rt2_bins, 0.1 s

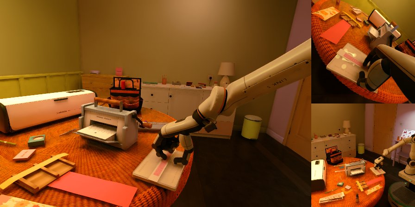R 484 -261 14, 4 -1 -100, 97 -24 4, 11, tips 25 43 155, 25 90 156, 9 62 105, -14 57 94, -30 56 84. Base. Camera 461 266 363, 16 -96 -24, -98 -18 5

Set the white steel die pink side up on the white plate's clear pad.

0 129 128 131 128 128 128 234 128 128 128 128 128 128 128 128 128 128 128 128 128 128 128 128 128 128
